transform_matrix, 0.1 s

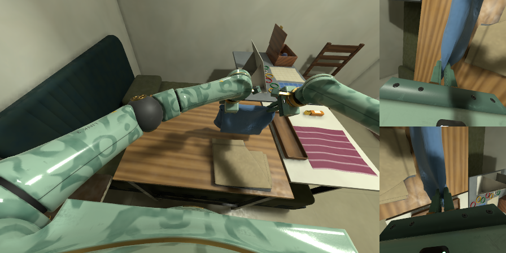R 569 -328 1056, 46 16 -87, 87 10 48, 7. L 563 -130 1061, 49 -9 -87, -87 -2 -49, 8. Base. Camera 109 6 1477, 61 6 -79, 9 -100 0
right matrix: -0.161 0.872 0.463 0.569 0.983 0.098 0.157 -0.328 0.091 0.480 -0.872 1.056; gripper: 0.007
left matrix: -0.023 -0.873 0.487 0.563 -0.996 -0.024 -0.090 -0.130 0.091 -0.487 -0.868 1.061; gripper: 0.008
base: 0.000 0.000 0.000

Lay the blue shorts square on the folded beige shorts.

right matrix: -0.162 0.870 0.466 0.556 0.983 0.099 0.156 -0.328 0.089 0.483 -0.871 1.033; gripper: 0.004
left matrix: -0.022 -0.872 0.489 0.552 -0.996 -0.026 -0.091 -0.130 0.092 -0.489 -0.868 1.038; gripper: 0.004
